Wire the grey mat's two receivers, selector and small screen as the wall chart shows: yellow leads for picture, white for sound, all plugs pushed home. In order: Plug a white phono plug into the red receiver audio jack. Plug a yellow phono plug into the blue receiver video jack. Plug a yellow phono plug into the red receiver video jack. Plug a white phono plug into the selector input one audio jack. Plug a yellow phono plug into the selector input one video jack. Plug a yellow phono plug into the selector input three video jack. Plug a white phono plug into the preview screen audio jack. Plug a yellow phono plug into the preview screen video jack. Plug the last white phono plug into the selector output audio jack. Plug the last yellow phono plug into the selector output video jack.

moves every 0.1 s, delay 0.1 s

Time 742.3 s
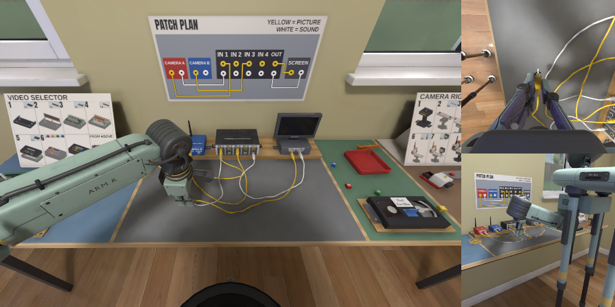C541 R464615330495599514502486599010e411553251 E500541

R524481524507519504500e505493524
R525484524507519504500
R526486525506519505500
R528488526505519505500
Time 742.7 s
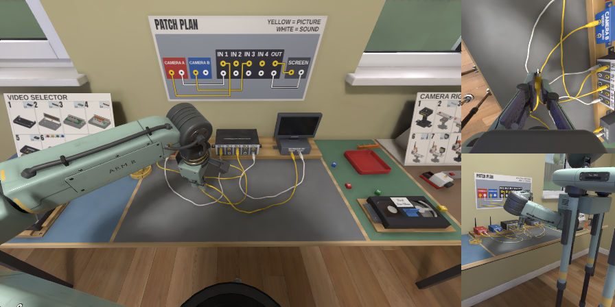C541 R476606341495596527533476591010e413550261 E500541

R529491527505519504500
R531494528505519504500
R531497529505519504500e511507537
R531500529503520505500e512514541
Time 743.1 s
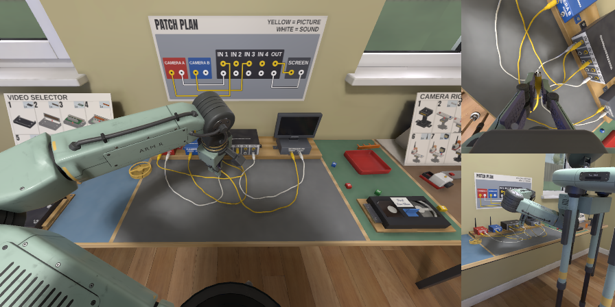C541 R488603353497594534558474577010e417549275 E500541

R531502529502520505500e514513540
R530503527500519505500e518505536
R529504527499519505500
R526505525497519505500
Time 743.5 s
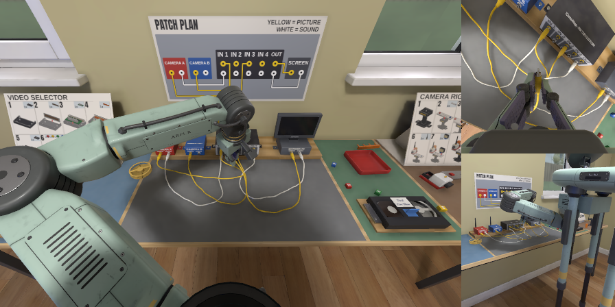C541 R501604365500594535579478557010e424553292 E500541

R525506523495519505500
R524508521494519505500
R523509520493518505500
R520509518491517505500
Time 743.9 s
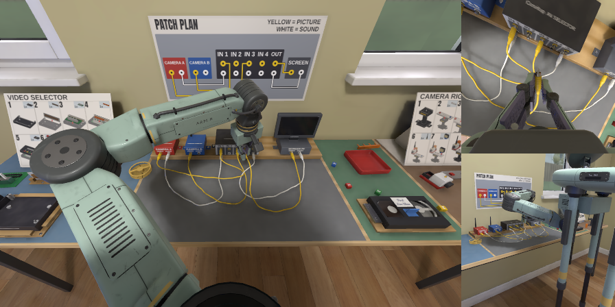C541 R511607374502596528593488535010e434555306 E500541

R519509517490516504500e528504526
R517510515489516503500e529505525
R516512514489516503500
R513517514490513502500
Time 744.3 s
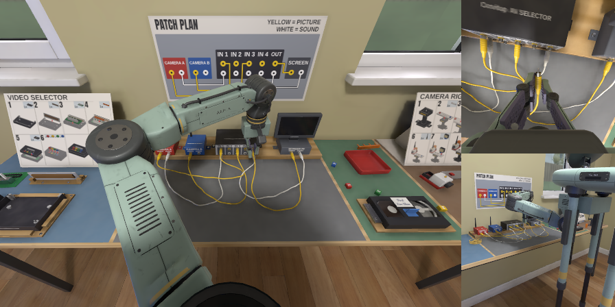C541 R518610380501599514599497515010e446557317 E500541

R510521514492510502500
R505521511496506501500
R502518508
R499510504
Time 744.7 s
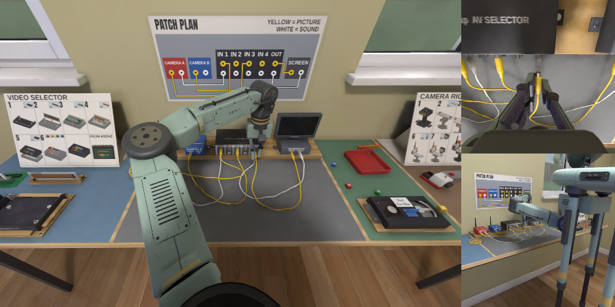C541 R523618386500600501600500500010e455563325 E500541

R499504502
hold
R500500500
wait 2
R500500504
R500500509
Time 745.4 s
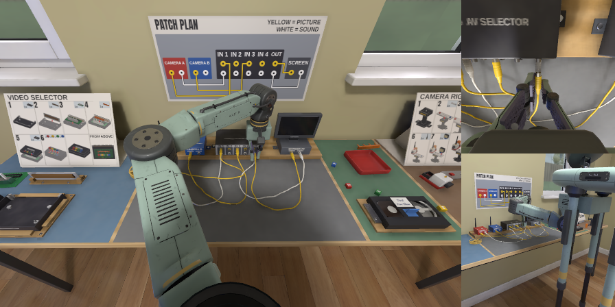C541 R522621387500600502600500500010e455565325 E500541

R500500510
R500500509e506499503
R500500505500499500500e505496502
R500500503
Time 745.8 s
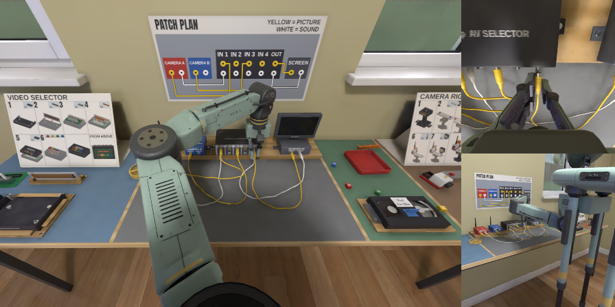C541 R522621390500600501600500500010e458565326 E500541

hold
hold
R500500505
R500500508
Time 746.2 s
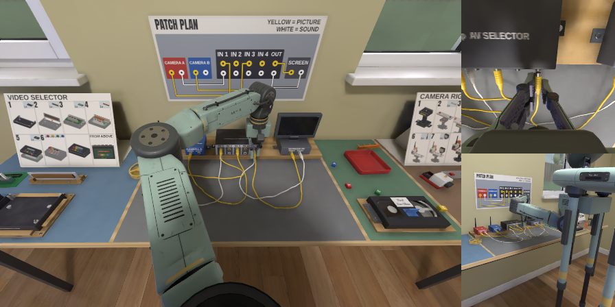C541 R522621391500600501600500501010e458564327 E500541

R500500510
R500500510
R500500509
hold
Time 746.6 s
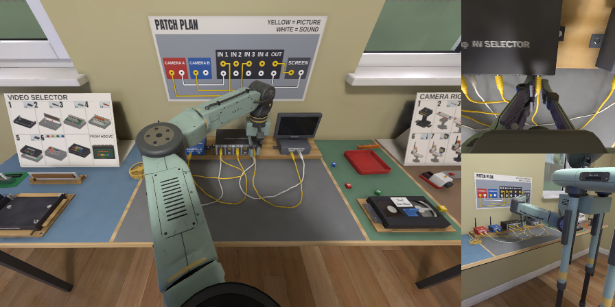C541 R522621393500600500600500501010e460565328 E500541

R500500505
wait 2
R500500502
R500500499
R500500498
hold
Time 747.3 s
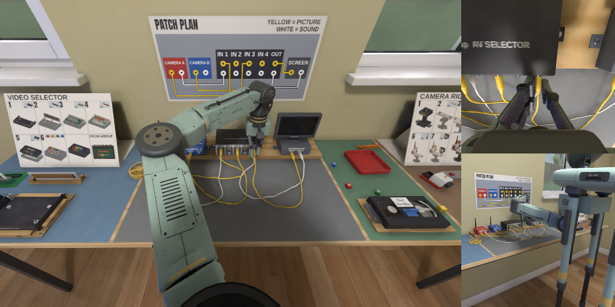C541 R522621393500600501600500501010e460565327 E500541

hold
R500500499500500500511
hold
hold
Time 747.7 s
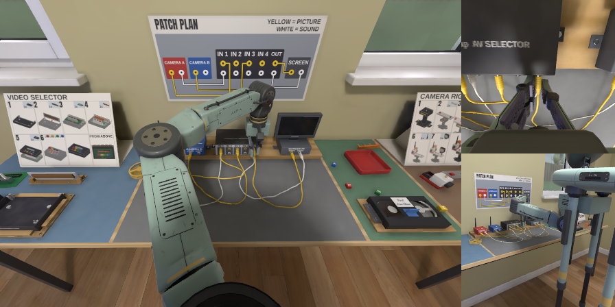C541 R522621393500600502600500501012e459565327 E500541

hold
R500499499
R500493499
R500486498
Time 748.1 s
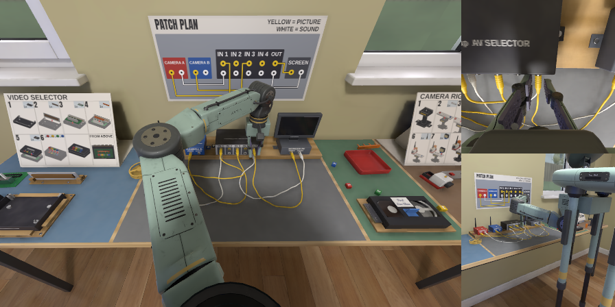C541 R522621393500600502600500501022e459565327 E500541

R500477492502500500500
R501470484505500499507e485483488
R501468473509500498500e473478479
R501470464513501497511
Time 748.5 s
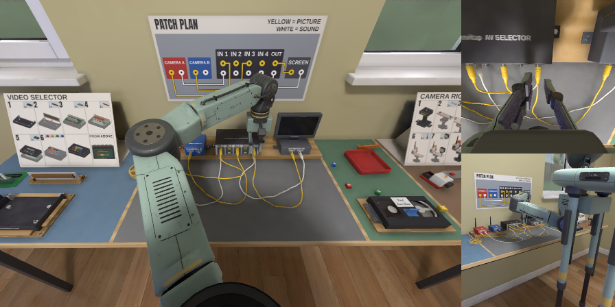C541 R523612389501600506600499501022e456560324 E500541

R500473459515500496500
R500472458515500496505
R500474461514500496500e472485469
R501477464513500497503e476486471
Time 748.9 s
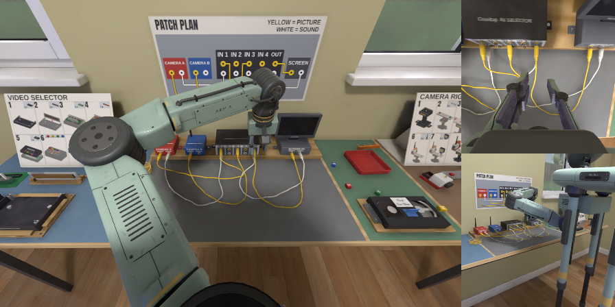C541 R523601373505596526600494500036e442553313 E500541

R500483472509500498500e484490479
R500489483505500498500e491496488
R501495493502500499500
hold
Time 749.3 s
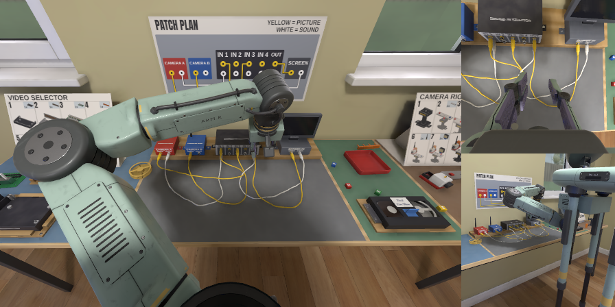C541 R523593361509591540600491499039e434549303 E500541

hold
hold
hold
hold
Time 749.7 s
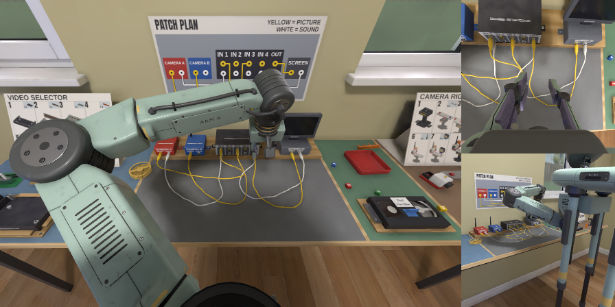C541 R523592361509591541600491499039e434548303 E500541

hold
hold
hold
hold
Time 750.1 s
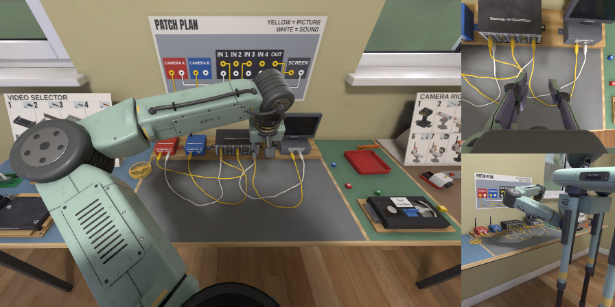C541 R523592361509591541600491499039e434548303 E500541

hold
hold
hold
hold
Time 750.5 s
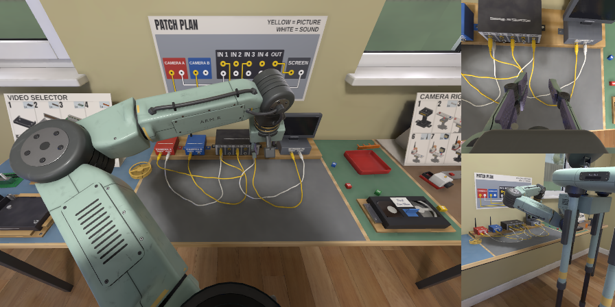C541 R523592361509591541600491499039e434548303 E500541

done
